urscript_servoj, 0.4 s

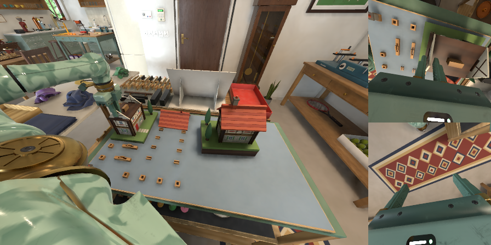R joints 50 134 -50 131 -90 84 -129, 229 -489 243, 1 -1 -100, 95 33 0, 110. L joints 74 107 -70 103 128 -104 -29, 297 594 183, -1 1 -100, 86 52 0, 17. Torso joints 314. Base. Head 39 42. Camera 140 53 536, 58 47 -67, 63 -77 0
servoj([0.8807, 2.3318, -0.8807, 2.2866, -1.5722, 1.4684, -2.2458]) # right
rq_move(0) # right
servoj([1.2874, 1.8760, -1.2148, 1.8027, 2.2417, -1.8109, -0.5143]) # left
rq_move(215) # left
set_torso([0.314])
set_base([0.000, 0.000, 0.0000])
set_head([0.6862, 0.7321])

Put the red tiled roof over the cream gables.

servoj([1.2845, 1.8808, -1.1983, 1.8049, 2.2542, -1.8297, -0.5057]) # left
rq_move(218) # left
